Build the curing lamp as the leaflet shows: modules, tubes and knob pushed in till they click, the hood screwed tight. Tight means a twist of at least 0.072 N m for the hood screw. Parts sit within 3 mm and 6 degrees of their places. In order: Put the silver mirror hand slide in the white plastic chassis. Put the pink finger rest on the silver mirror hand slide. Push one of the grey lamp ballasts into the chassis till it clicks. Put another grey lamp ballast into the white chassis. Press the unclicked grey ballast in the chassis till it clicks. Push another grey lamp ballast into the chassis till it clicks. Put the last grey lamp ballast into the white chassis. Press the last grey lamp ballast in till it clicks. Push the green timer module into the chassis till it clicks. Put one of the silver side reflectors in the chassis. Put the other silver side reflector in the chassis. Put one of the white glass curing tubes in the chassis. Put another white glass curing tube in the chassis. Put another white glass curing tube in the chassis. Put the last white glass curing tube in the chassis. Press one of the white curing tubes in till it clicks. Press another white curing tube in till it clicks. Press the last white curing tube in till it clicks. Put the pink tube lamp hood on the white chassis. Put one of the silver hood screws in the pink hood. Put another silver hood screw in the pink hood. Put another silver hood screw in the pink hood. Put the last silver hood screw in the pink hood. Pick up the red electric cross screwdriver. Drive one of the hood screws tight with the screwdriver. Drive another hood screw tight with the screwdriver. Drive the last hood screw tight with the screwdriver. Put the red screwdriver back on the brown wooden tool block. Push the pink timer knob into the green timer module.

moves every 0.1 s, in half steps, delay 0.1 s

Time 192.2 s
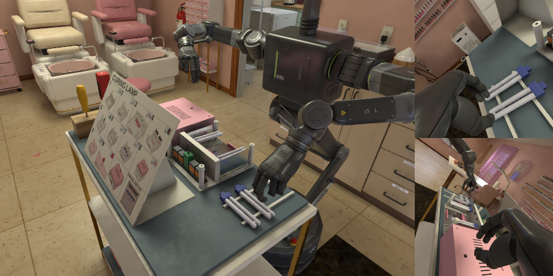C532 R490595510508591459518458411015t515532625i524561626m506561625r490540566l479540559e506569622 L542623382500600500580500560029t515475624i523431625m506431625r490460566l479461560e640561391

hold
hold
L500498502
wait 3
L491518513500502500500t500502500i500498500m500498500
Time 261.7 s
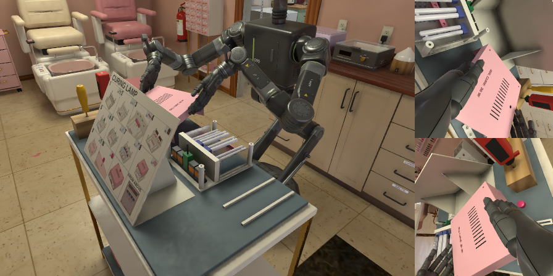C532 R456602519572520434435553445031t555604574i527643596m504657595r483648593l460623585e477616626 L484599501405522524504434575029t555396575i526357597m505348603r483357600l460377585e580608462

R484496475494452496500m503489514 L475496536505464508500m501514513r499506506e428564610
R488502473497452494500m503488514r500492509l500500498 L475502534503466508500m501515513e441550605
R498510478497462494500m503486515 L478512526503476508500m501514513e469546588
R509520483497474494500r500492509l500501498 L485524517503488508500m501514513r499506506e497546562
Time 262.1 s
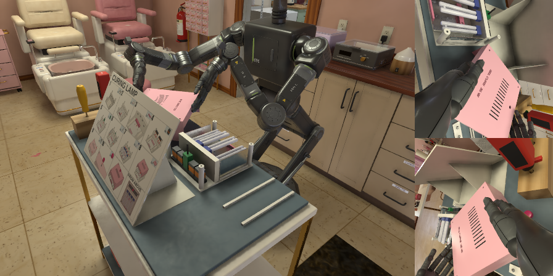C532 R449603516587519455453553430032t555604574i527643596m504657597r482647594l460623586e472608610 L481600506403522497483434573029t555396575i526357597m505347602r483357599l460377585e565621483

R519528490m503486515r500492510l500501497 L489530509e518546544
R521524494m503485516r500491510l500502496 L492528505m501514513r500505506e527544534
R510514497r500493509l500503495 L502514502e530540531
R496502500i500499501m502488513r500492509l500502496 L516502501r500506506e530538527
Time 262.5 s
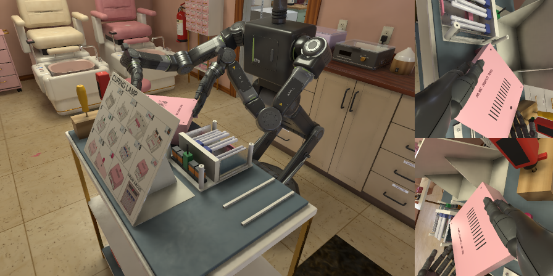C532 R448608515589519459455552427030t555604574i527643596m506655600r483646597l460623586e472606605 L481606507403523492479433571030t555396575i526357597m505347602r483356599l460377585e565629494

R486494499i500500501m501487513l500501498 L524492498e528534524
R480484500m499490510r498497503 L531484495m499510509r499504504e521522514
R486460501m500492507r499498501l499501499 L525464494m500507507r500496496
R496440502m500497503r500504496 L514444495m500502502r500494494
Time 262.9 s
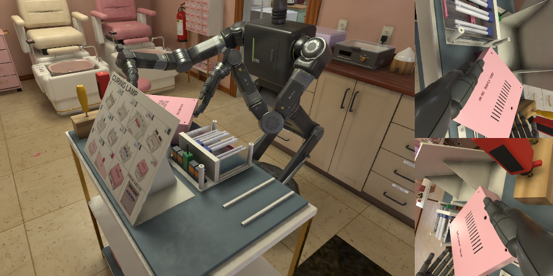C532 R444607515591517462459553426025t555604574i527644597m506644611r482639604l461622586e471602601 L486604506402520494482432571024t555396575i526357597m505358613r482362605l460377585e569635499

R502436500m499501499r500505494 L506438499m500495496r500495494
R502448500i500500499m499505496r500505495l500501498 L504450498m500489489r500497497e467468485
R509466507500508500500m499507493r500502497 L507470489500510500500m500491492e495480467
R523486516500522500500m499507492 L510488475500522500500m500493493e527498460
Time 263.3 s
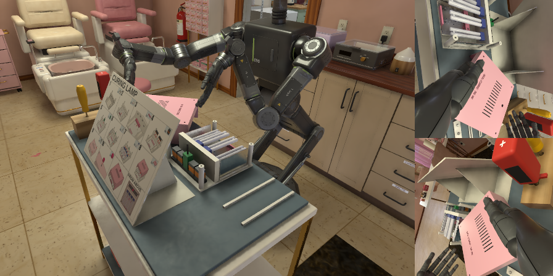C532 R443596516591516462460553426026t555604574i527643597m505646610r482645598l460623585e469596599 L487593506402519496484432572028t555396575i526357597m505351607r482355598l460377585e563630498

R534496523500534502500m499506494l500501499 L513498463500534502500r500499498e552512456
R544496528500542502500 L515500459500542502500e563514449
R552496526500546502500m500501499 L512500451500548502500e572504434
R558496523498550500500l500502498 L509500447498548500500r500499498e570490430
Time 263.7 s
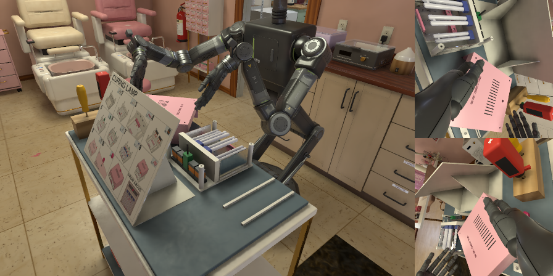C532 R451596520576518437438553441030t555604574i527643596m504654602r482645597l460623585e473610621 L489593498405518525506432573030t555396575i526357597m505346602r482356599l460377585e575631485

R563496517498554500500 L511504443494530477500e533454422
R569498512500556502500 L515508445488506449500e476422432
R574498504500558502500e527526540 L514508453485492441500e455406440
R577500494498562502500e527540494 L511510463486490447500r500497497e466412449
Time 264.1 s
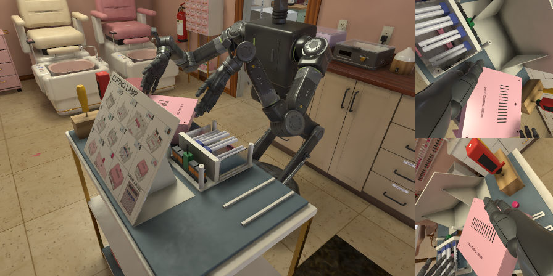C532 R463596522544519412419551470030t555604574i527643596m504653602r482645597l460624584e479616636 L491596488416544533496436577030t555396575i526357597m505346602r482358601l460377585e576618471

R577498488498564502500e527552446 L509508469488492453500e485400443
R576496482498564502500e524554406 L509508467486492453500r500497496e496374433
R566496477498560500500e524548380 L512512459483490442500r500498497e497336436
R554496474498556500500e529538368 L512518451482488432500r500500499e488318457
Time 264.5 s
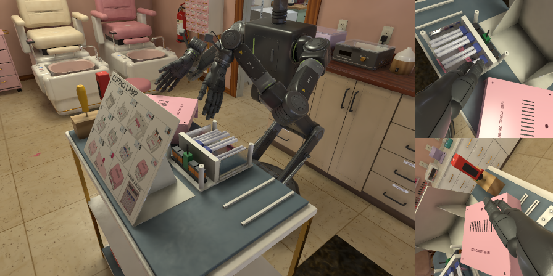C532 R474596519507518402413550503030t555604574i527643596m504653602r482645597l460624584e483624627 L493599481433570523474448581030t555396575i526357597m505346602r482355597l460377585e574602462

R547496472500550502500e550538362 L511518445480486426500r500501501e471322491
R543498469500544502500e568536365 L511518447480486424500e454342524
R537502471502540500500e568528383 L510520449480486426500e437366553
R530502474502532500500e550510410 L510518455481488434500e432400567
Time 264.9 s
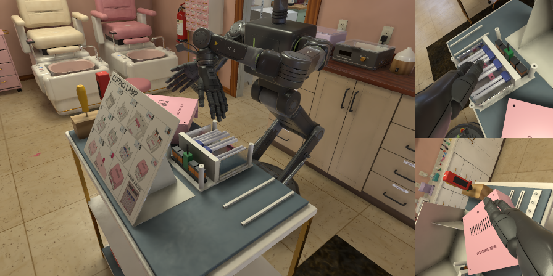C532 R482596514474517405419549531030t555604574i527643596m504653602r482645597l460624584e492632601 L496605470476597507446480582030t555396575i526357597m505346602r482355597l460377585e568567459

R517498485500520500500 L507508470487492459500e456448548
Le480480522
hold
hold
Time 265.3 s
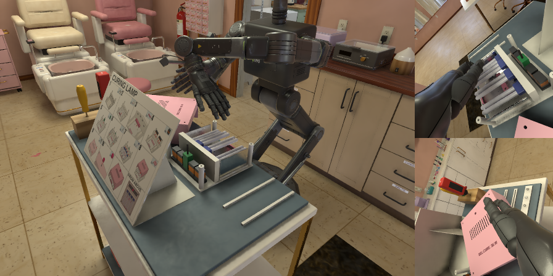C532 R484596511462517409423549541030t555604574i527643596m504653602r482645597l460624584e499633589 L498607464500600500439500580030t555396575i526357597m505346602r482355598l460377585e559553468

hold
Lt505502501i500502503m500501501
Lt520521513i499510511m500508507r500511510l500502502
Lt520550532i499519518m501519515r502550523l503526517
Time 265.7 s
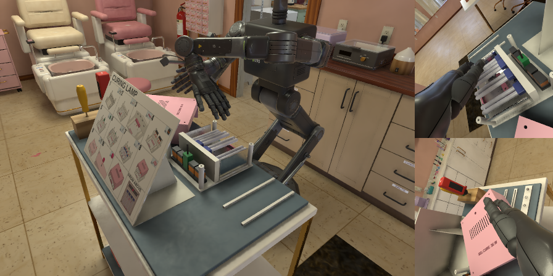C532 R484596511462517409423549541030t555604574i527643596m504653602r482645597l460624584e499633589 L498607464500600500440500580032t563401578i526360601m505349605r482358601l460378586e559553468

Lt495577544i498527520m502533519r506591502l512566512
Lt451589537i498526516m502533515r507586463l517577480
Lt447565518i499518509m501526507r505548448l512551458
Lt460537502l509516465
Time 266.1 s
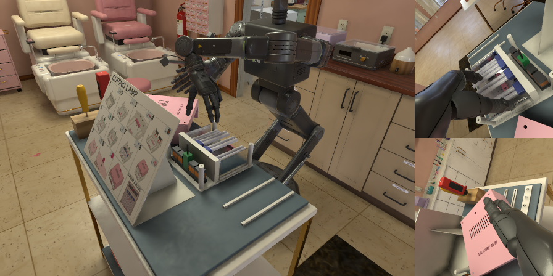C532 R484596511462517409423549541030t555604574i527643596m504653602r482645597l460624584e499633589 L498607464500600500440500580086t544488626i524389622m507385624r489456588l472457585e559553468

Lt483516496l504500486
Lt492506498r500500496l501500496
hold
Lt498501500l500500499
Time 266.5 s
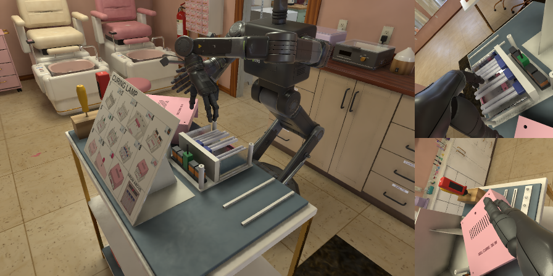C532 R484596511462517409423549541030t555604574i527643596m504653602r482645597l460624584e499633589 L498607464500600500440500580096t516512623i524394624m507393625r490460566l479461560e559553468

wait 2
L500500502t500496501i500509501m500505500
L500504502t500491501i500514501m500510500e496498504
L500506500t500487501i500515501m500513500e498494504
L502504500t500488500i500513500m500513500e502486504
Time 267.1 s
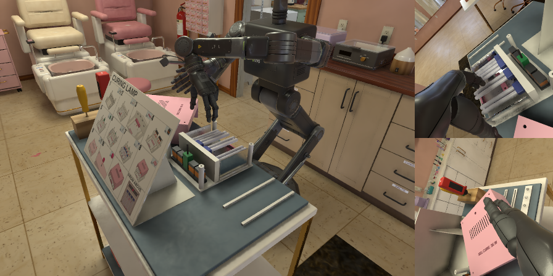C532 R484596511462517409423549541030t555604574i527643596m504653602r482645597l460624584e499633589 L498608464500600500440500580093t515509624i524403625m507399625r490460566l479461560e559553468

L502504500t500492500i500513500m500512500e500490504
L500506502i500512500m500512500e498492506
L500506502t499497498i500512500m500512500e498492506
L500506500t499491500i500512500m500512500e498490506
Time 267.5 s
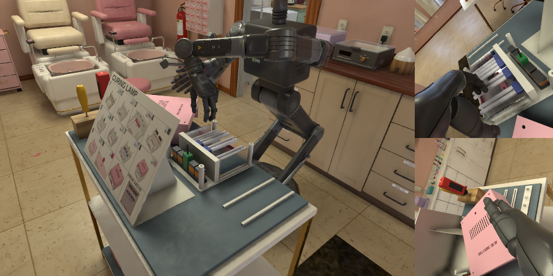C532 R484596511462517409423549541030t555604574i527643596m504653602r482645597l460624584e499633589 L498609464500600500440500580064t516496624i524420625m507415625r490460566l479461560e559551469

L502504500t500487500i500512500m500512500e500492504
L500504502t500487500i500505500m500512500e496494506
L500504502t500489500i500505500m500507500e498494504
L500506502t500489500m500505500e499494506
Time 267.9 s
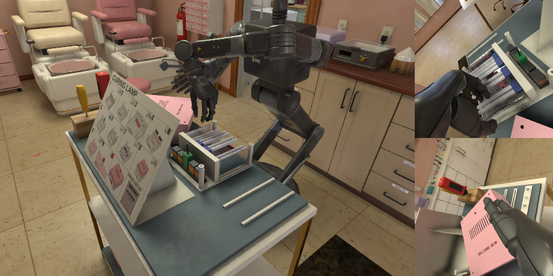C532 R484596511462517409423549541030t555604574i527643596m504653602r482645597l460624584e499633589 L498611464500600500440500580037t515484624i524434625m507431625r490460566l479461560e558549470

L500506500t500489500m500503500e496496506
L500504500t500498500i499502500
L502504500t501495499i499504499m500505499r500499498l500500498
L502506500t500497500i500499500m500501500r500499500l501500500
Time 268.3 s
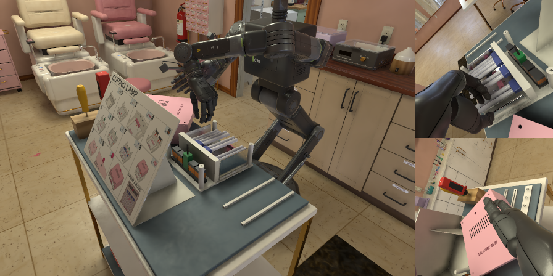C532 R484596511462517409423549541030t555604574i527643596m504653602r482645597l460624584e499633589 L498613464500600500440500580021t515472624i524437625m507436625r490460566l479461560e558548471

L502506500t500496500i500501500m500501500
L500506500t500500501i500498501m500498501r500500501l500500501
L500506502t499500500i500499500
L500506502
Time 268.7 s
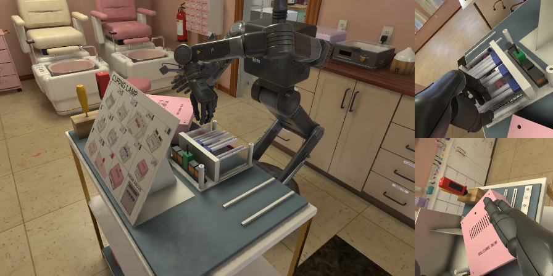C532 R484596511462517409423549541030t555604574i527643596m504653602r482645597l460624584e499633589 L498614464500600500440500580017t515470624i523438625m507438625r490459566l479461560e557549471

L500506500
L500506500
L502506500
L502506502t501500500
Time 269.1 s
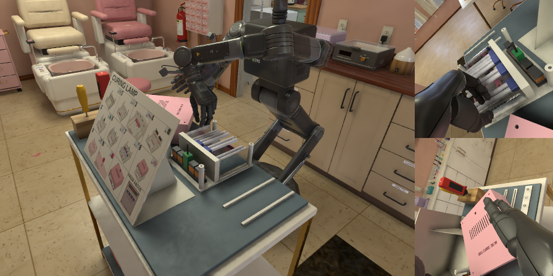C532 R484596511462517409423549541030t555604574i527643596m504653602r482645597l460624584e499633589 L497616463500600500440500580018t514470624i523437625m507437626r490459566l479461560e557550471

L502508502
L500514502
L500516500
L502518500
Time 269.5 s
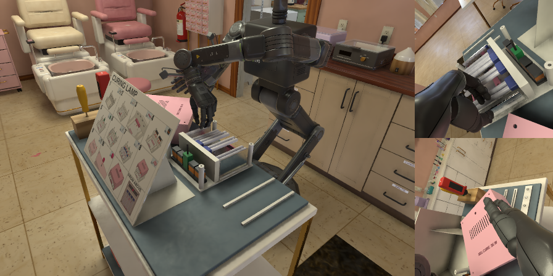C532 R484596511462517409423549541030t555604574i527643596m504653602r482645597l460624584e499633589 L497618464500600500440500580018t515470624i523437625m507437626r490459566l479461560e557551471

L502516502
L502516502
hold
L502502502
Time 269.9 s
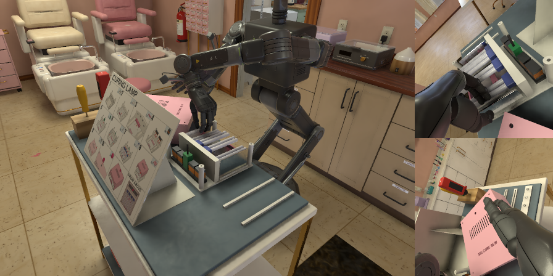C532 R484596511462517409423549541030t555604574i527643596m504653602r482645597l460624584e499633589 L497623463500600500440500580018t515470624i523437625m507437626r490459566l479461560e556554470

hold
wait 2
Lt500496500i500504500m500506500
hold
Lt500496500i500505500m500506499
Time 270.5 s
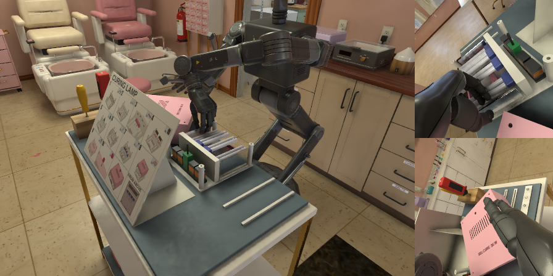C532 R484596511462517409423549541030t555604574i527643596m504653602r482645597l460624584e499633589 L497623464500600500440500580012t515467624i523440625m507441626r490459566l479461560e556554470

Lt500496500i500505500m500506499
Lt500496500i500505500m500505500
Lt500496500i500505500m500505500
Lt499496500i500505500
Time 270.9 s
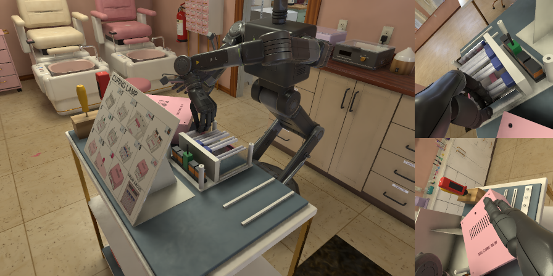C532 R484596511462517409423549541030t555604574i527643596m504653602r482645597l460624584e499633589 L497623464500600500440500580003t516463624i524445625m507447626r490459566l479461560e556554470

Lt500498499i500501499m499502499
Lt500495498i499501499m499503498r500500497l500500498
Ll501500497
Lt501493498i500502499m500504498r500500497
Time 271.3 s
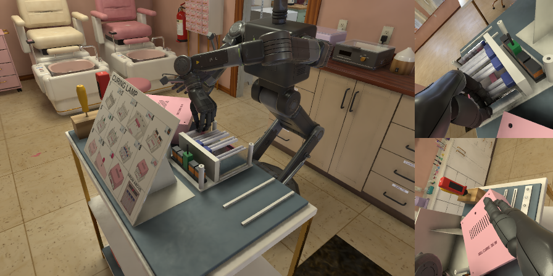C532 R484596511462517409423549541030t555604574i527643596m504653602r482645597l460624584e499633589 L497623463500600500440500580000t515462624i523447625m506447625r490459564l479461558e556554470

Lr500500497l501499497
Li500502500
Lr500499497l500499498
hold
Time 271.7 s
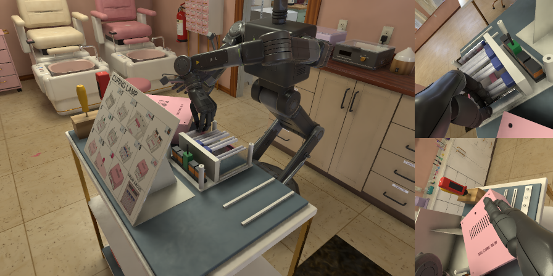C532 R484596511462517409423549541030t555604574i527643596m504653602r482645597l460624584e499633589 L497623464500600500440500580000t515462624i524447625m506447625r490459561l479460555e556554470

hold
L502498500
L502498498
L504498496
L506498495
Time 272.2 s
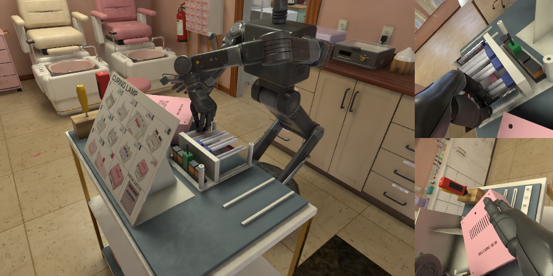C532 R484596511462517409423549541030t555604574i527643596m504653602r482645597l460624584e499633589 L497623463500600500440500580000t515462624i524447625m506448625r490459559l479460554e556554470

hold
hold
hold
hold
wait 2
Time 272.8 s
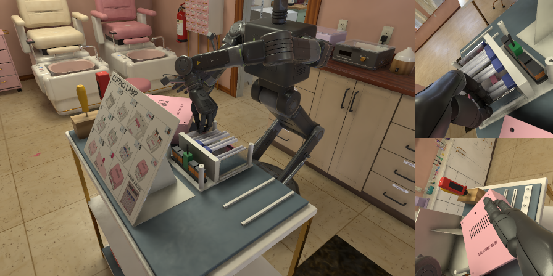C532 R484596511462517409423549541030t555604574i527643596m504653602r482645597l460624584e499633589 L498623462500600500440500580000t515462624i524447625m506448625r490459559l479460554e557554470

L502498500
hold
L502496500
L502496500
hold
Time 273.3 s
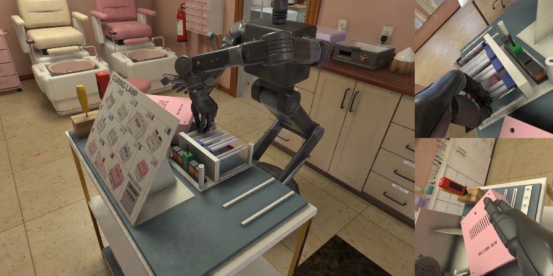C532 R484596511462517409423549541030t555604574i527643596m504653602r482645597l460624584e499633589 L498623462500600500440500580000t515462624i524447625m506448625r490459559l479460554e557554470

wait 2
Lt500497499i500501499m500502499
Lt499500500i500501500m500501500
Lt500501500i500499500m500499500
Lt500502500i500498500m500498500
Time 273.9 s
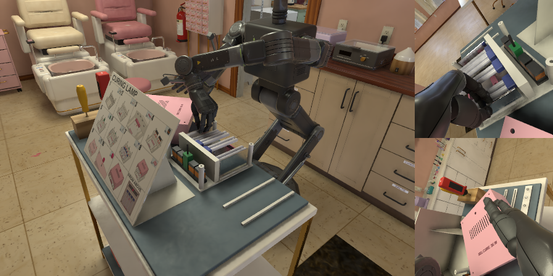C532 R484596511462517409423549541030t555604574i527643596m504653602r482645597l460624584e499633589 L498623462500600500440500580001t515463624i524447626m507447626r490459559l479460554e557554469

Lt500502500i500497500m500497500
Lt500503500i500497500m500497500
Lt500503500i500494500m500494500r500500502l500500502
Lr500501504
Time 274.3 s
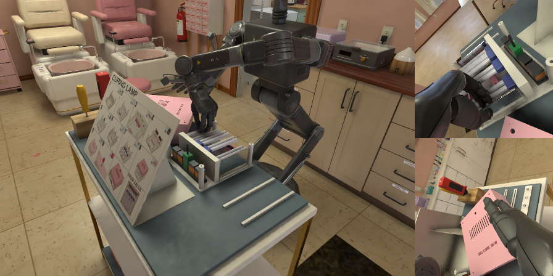C532 R484596511462517409423549541030t555604574i527643596m504653602r482645597l460624584e499633589 L498623462500600500440500580009t515466624i524443625m507443625r490459560l479460555e557554469

Lr500501505
Lr500501503l500500502
Lr500500502
Ll500500502
Lr499500501
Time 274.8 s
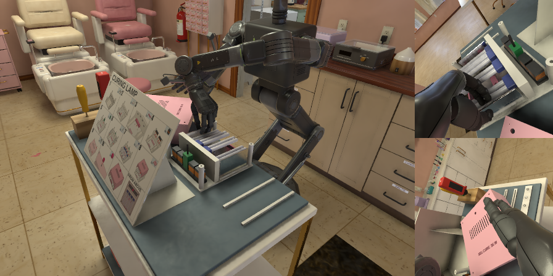C532 R484596511462517409423549541030t555604574i527643596m504653602r482645597l460624584e499633589 L498623462500600500440500580013t515467624i524439625m507439626r491460565l478460558e557554469

Ll500501501
Lr500500501
hold
Ll501500501
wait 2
L502480502
L502462502
L500450502502502502500
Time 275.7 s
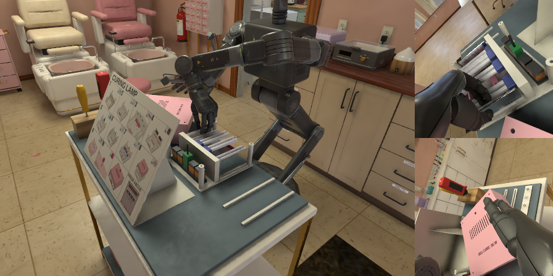C532 R484596511462517409423549541030t555604574i527643596m504653602r482645597l460624584e499633589 L498622462500600500440500580013t515467624i524439625m507439626r490460566l479461560e557553470

L500452502506506504500e514472495
L494458503515518515500e536470481
L486468505526528526500
L482474504531534533500
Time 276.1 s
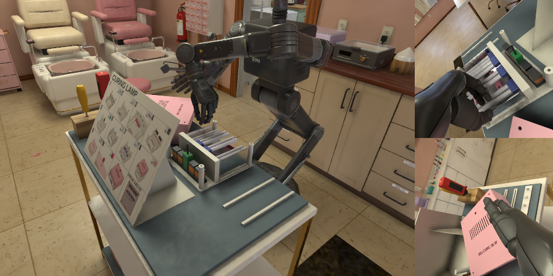C532 R484596511462517409423549541030t555604574i527643596m504653602r482645597l460624584e499633589 L497613463495600505444494583013t515467624i524439625m507439626r490460566l479461560e561548468

L482478504533536533500
L482478504533536533500
L479480506533536533500
L477480506533536533500
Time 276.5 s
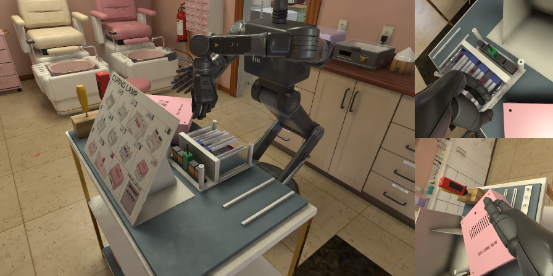C532 R485596511462517409423549541030t555604574i527643596m504653602r482645597l460624584e499633590 L492608464477592531471463589013t515467624i524439625m507439626r490460566l479461560e574549459

L477480506533538535500
L478480504533536535500e538536475
L477482506533536533500e530540480
L475482506533536533500e517548485
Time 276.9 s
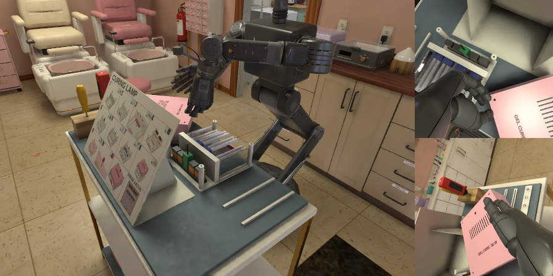C532 R485596511462517409423549541030t555604574i527643596m504653602r482645597l460624584e499633589 L487603466469575558506440580013t515467624i524439625m507439626r490460566l479461560e583555453

L475482506533536533500e509552491
R500498502500500500500 L473482508533536535500e492552497
L473484510533536535500e482552502
L473484510533536533500
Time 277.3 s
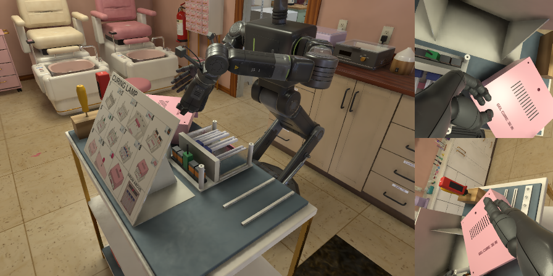C532 R485596511462517409423549541030t555604574i527643596m504653602r482645597l460624584e499633589 L482599468472551581539429558013t515467624i524439625m507439626r490460566l479461560e584565451

L473484510533536533500
L473482510531534533500
L475484512528532528500
L485488509518520520500
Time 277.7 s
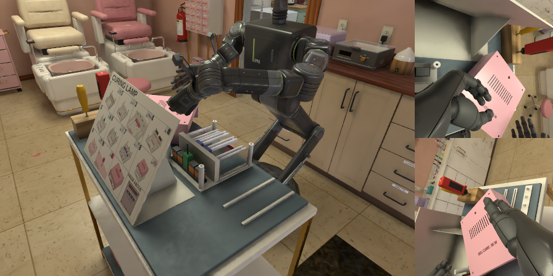C532 R484596511462517409423549541030t555604574i527643596m504653602r482645597l460624584e499633589 L477595470486525596567431528013t515467624i524439625m507439626r490460566l479461560e576576454

hold
hold
hold
hold
